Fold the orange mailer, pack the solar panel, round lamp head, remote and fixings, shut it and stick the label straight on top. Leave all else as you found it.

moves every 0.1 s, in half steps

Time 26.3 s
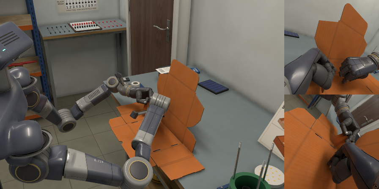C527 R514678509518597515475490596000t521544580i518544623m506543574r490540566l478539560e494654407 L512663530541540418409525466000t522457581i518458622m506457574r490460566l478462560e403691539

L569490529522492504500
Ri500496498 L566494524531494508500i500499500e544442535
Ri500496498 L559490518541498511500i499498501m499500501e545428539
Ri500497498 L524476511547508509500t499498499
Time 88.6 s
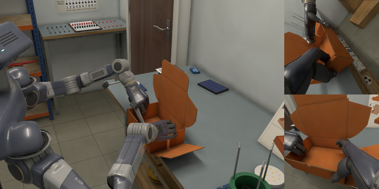C527 R508665479473571565591496542096t491508622i521630607m504630608r487630605l468624584e483640358 L497672524526596512458500591005t516466624i522446623m506446623r489457554l478458551e410655562

L497532503498498508500t501481493m500501499
L497520503500498508500t501482494i500502500
L499506502502500507500
L499496502503500505500t501484494
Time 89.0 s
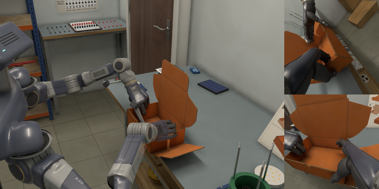C527 R508665479473571565591496542096t491508622i521630607m504630608r487630605l468624584e483640358 L496671524523596515458496591005t515464624i523444625m506444623r489456555l478458551e411653562

L500494500t501485495i499504498e504488501
Lt501486496e499492502
L496504499t501487496
L496514499499500502500m500503499
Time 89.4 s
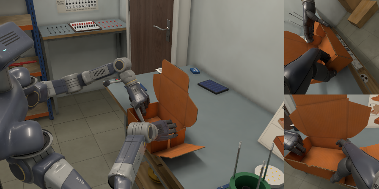C527 R509665479473571565591496542096t490508622i521630607m504630608r487630605l468624584e483640358 L497671524522596515458496591005t515464624i523444624m506444623r489456555l478458551e411652563

L498518499
L498526501501500502500
L497534503503500505500
L495540505503500505500t501486495i500503499m500502499
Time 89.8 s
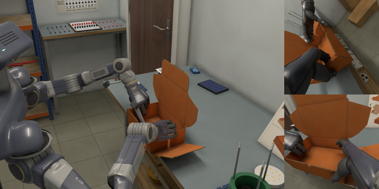C527 R508665479473571565591496542096t490510622i521630607m504630608r487630605l468624584e483640358 L497672524523596516458495590005t515465624i523445624m506445623r489457554l478458551e411652562

L494548507502500507500
L493554509502500507500
L493556509
Lm500501500
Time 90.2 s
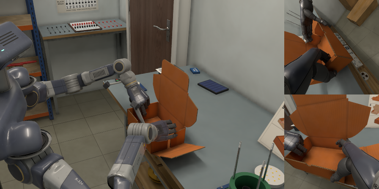C527 R508665479473571565590495542096t491510622i521630607m504630608r487630605l468624584e483640358 L497672524523595518458493590005t516465624i523445624m506445623r489457552l477458551e412652562

hold
hold
hold
L492536508t501486496i500502500
L492518506t500488496i500501500m500500501
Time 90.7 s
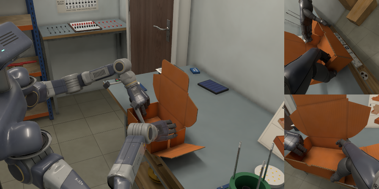C527 R508665479473571565590495542096t491510622i521630607m504630608r487630605l468624584e483640358 L497672524522596519458492590005t516465624i523445624m506445623r489457553l477458551e412652562

L495502503e499494502
L498490501t501490497
L498488499t501491497i499502499m500501499
L497490497496500499500t500494498
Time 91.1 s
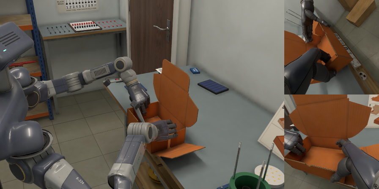C527 R509665479474571565591495542096t490510622i521630607m504630608r487629605l468624584e483640358 L497670524520596518458492590006t515464624i523443625m506443625r489457555l478458551e412650562

hold
hold
Rt493485495 L498500499t501493498m500501499
Rt492481493
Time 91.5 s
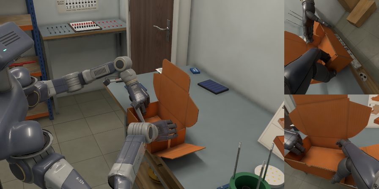C527 R509665479473571565591496542096t486503620i521630607m504630608r487629605l468624584e483640358 L496670524521596517458493591006t515464624i523443625m506443624r489457556l478458551e412650563

Li500502499
Rt497491496
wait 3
Ll501501500
hold
hold
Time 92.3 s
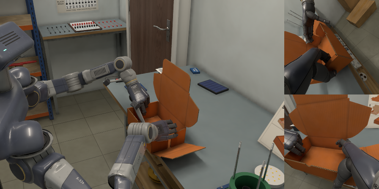C527 R509665479474571565591495542096t481490615i521630607m504630608r487630605l468624584e483640358 L496670524521596517458493591007t515464624i523443624m506443624r489457556l478459551e412650563

L498498501495500496500t501494499i500502500r500501501
L497494503492500492500t501495499l501500501
L496494505490500491500r500501501
L496494505490500491500t500494498m500502499r500500501
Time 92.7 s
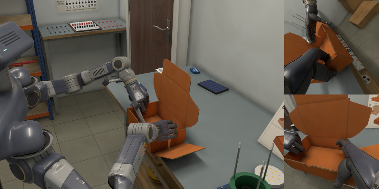C527 R509665479474571565591495542096t481490615i521630607m504630608r487630605l468624584e483640358 L496669524525596512458500591007t516464624i524442625m506442624r490457557l478459552e410653563

L497496503493498494500i499503499
Lt500495499
Lt500496499r500501501
hold
hold
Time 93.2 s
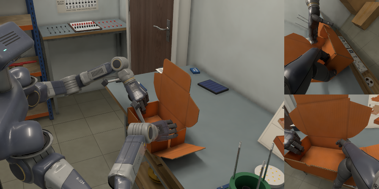C527 R509665479474571565591495542096t481490615i521630607m504630608r487630605l468624584e483640358 L496669524528596509457503590006t516463624i523442625m507442624r490458558l478459552e409655563

L496506499515500492500t500498500i500502500m500502500
L495512496527502485500t500500501i500501500m500501500r500499500
L495508495524502488500t500502500i500498500m500498500
L497504495518500495500t500502500i500497500m500497500
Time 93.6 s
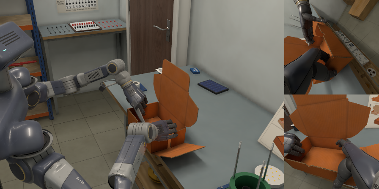C527 R509665479474571565591495542096t481490615i521630607m504630608r487630605l468624584e483640358 L496670524535590524458492590010t515465625i523440626m507440625r490457558l478459552e407655564

L499504496516500496500t500502499
L500504494514502495500
Le501490502
Li500501499m500501499
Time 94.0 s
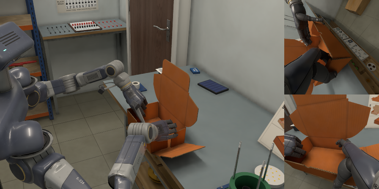C527 R509665479474571565591495542096t481490615i521630607m504630608r488630605l468624584e483640358 L496671524538587531458486590015t515468624i524438626m507439625r490457558l479459552e407653564

hold
Li499501499m500501500
Lt501498500i499502499
hold
Lt500494498r500503508l500502507
L498498501496498501500t501481493i499508498m499507497r500502506l500502505
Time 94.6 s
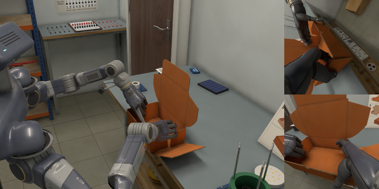C527 R509665479474571565591495542096t481490615i521630607m504630608r488630605l468624584e483640358 L496671524538588530458487590013t516467624i523438625m507439625r490458560l479460554e407652564

L497498503489498503500t503469486i498514495m499513494r500501501l500500501
L499498504484500504500t504467484i498516494m499515493l501499498
L499498502487500503500r500499497l501499498
L500498500491500502500t503470485r500499497l501499498
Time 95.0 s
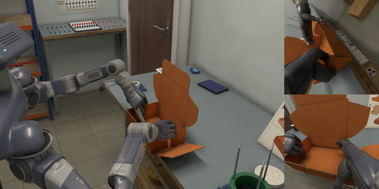C527 R509665479474571565591495542096t481490615i521630607m504630608r488630605l468624584e483640358 L496671524535591523458494591004t516461623i522443624m507443623r490459561l479460555e406654564

Lm499513494
Lr500499497l500500498
Ll500500498
Rr495500500
hold
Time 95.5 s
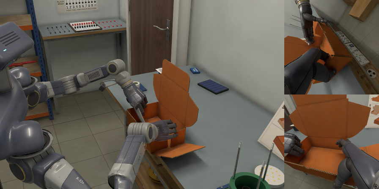C527 R509665479474571565591495542096t481490615i521630607m504630608r487629605l468624584e483640358 L496671524535591521458495591003t516461623i522442624m508443623r490457557l478459552e406655564

L498500499t502473487i499511496m498512494r500500499l500499499
L500508500498498506500t502476489i499509497m498510495
L499516502499498512500t501479491i499508497m498509496
L499522504498500514500t501480492i499507498m499508497
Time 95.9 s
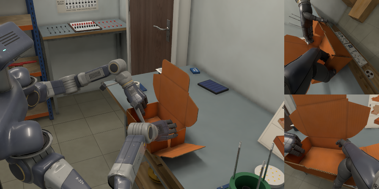C527 R509665479473571565591495542096t481490615i521630607m504630608r487629605l468624584e483640358 L496671524531593520458494590004t515461623i523442624m506443623r490457556l478458551e407654564

L501530504498500516500t501482493i499506498
L500538506497498518500t503482493m499506498
Rr495501499 L500542508497498518500t503482493
L501542511
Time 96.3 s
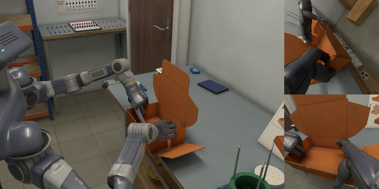C527 R509665479473571565590495542096t481490615i521630607m504630608r487629605l468624584e483640358 L496672524524595519458492591005t513463623i522443624m505444623r490457554l478458551e410652563

Lt504482493i500505498
L499540512497498510500
L499540512m500504498
Li499504499
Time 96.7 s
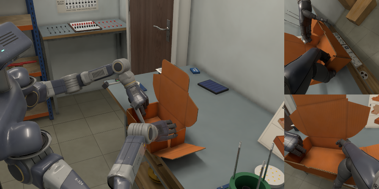C527 R509665479473571565590495542096t481490615i521630607m504630608r487629605l468624584e483640358 L496672524523595520458492590005t513464623i523444624m505445622r490457553l478458551e411652563

hold
Lm500504499
hold
hold
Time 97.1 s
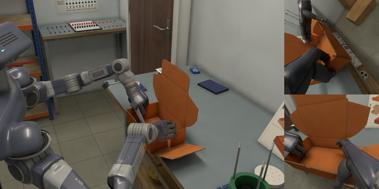C527 R509665479473571565590495542096t481490615i521630607m504630608r487629605l468624584e483640358 L496672524523595520458492590005t513464623i522444624m505444623r490457553l478458551e411652563

hold
Rr497501500l501498502 L498520506499500504500t503486496i500503499m500503499r500500502
Rr499500500l500499501 L499504502500500500500t501495499i500501500m500501500r500500501
Rt500499500i500501499r500500499l500500501 L500502500t500501500i500499500m500499500
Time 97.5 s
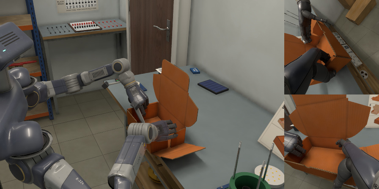C527 R509665479473571565591495542096t481490615i521630607m504630608r488629606l468625583e483640358 L496672524524595520458491591006t514464624i523443624m505444623r490457554l478458551e411652563

Rt500498499r499500499l500500501 L498496501495498503500t500502500i500498500m500498500r500500499
Rt500496499i500501499l501500500 L499466504488496515500t500503500i500497500m500497500e517470498
Rt500495498r498501500l501498502 L503430505479496525500t500504500i500496500m500496500e538446492
Rt509487497r498502500l501499501 L503414503474496528500t500506500i500494500m500494500r500503503l501502502e548438484
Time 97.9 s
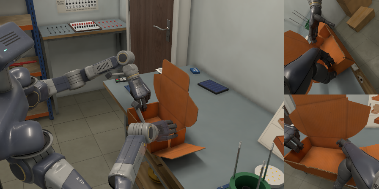C527 R509665479473571565591496542096t482485613i522631606m504630608r489628606l468624585e483640358 L496662524511599509457496590014t514468624i522439624m505439623r490457554l478458551e415646562

Rt521478492i500499501r497503499l501501499 L505418497474496528500t501505500m501495501r500502505l500501503e550440478
Rt524481493r497504498l502500500 L520444474485494519500i501497501m501496502r500502509l501502506
Rt519489495r496504498l502501499 L535476447496490507500l500501504
Rt511496498r496503498l502501499 L539506432502482501500i501499501
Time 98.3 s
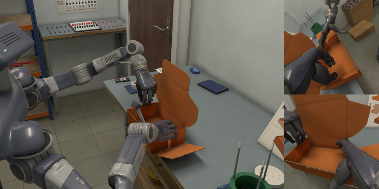C527 R509665479473571565591496542096t508464606i521630607m504630608r489631605l468625583e483640358 L501652516499600500451500587023t514472624i523434625m506434625r490460563l478461557e425637556

Rt508499500 L535530433504476501500m500499500r500500502l500500502
Rt506499500r496502498 L523554453502480501500r500500502e509526490
Rt504500500r495502499 L512570472501490498500r500500502e496536499
L504582485501496498500r500500502l501500501e491542502
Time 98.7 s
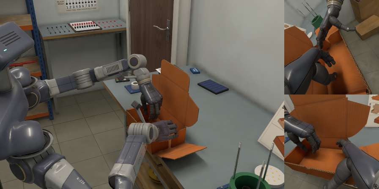C527 R509665479473571565591496542096t515464607i521630607m504630608r489632604l468626582e483640358 L506665507498600501441498581023t514472624i524434626m506434625r490460565l478461558e428641554

Rr495501499 L503580490
Rl503500500 L502560494l500500501
R498498499 L499536498
R502488492r495501499l503499500 L498526499
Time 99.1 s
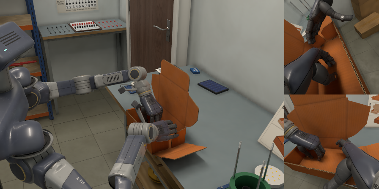C527 R509665479473571565591496542096t515464606i521630607m504630608r488631604l468626582e483640358 L507677506499600501441498581023t514472624i524434626m506434625r490460566l478461559e426649554

R505474483l504499501 L498522499
R506466479l503498501 L498516501
R511470474501498498500r500500499l502499501e489486487
R526476459501488480500r503499501l501500500 Lt501501501i500498501
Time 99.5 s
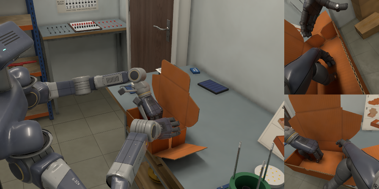C527 R512658473473571565590494544096t515464606i521630607m504630608r484631603l470624584e481637355 L507678505500600500441499581023t514472624i524435625m506434625r490460566l478461559e426650553

R541480441501476459500l500501499 Li500497501
R546484430501470451500r502500501
R547486428502468449500r501500500l500500501
R546486430502468447500
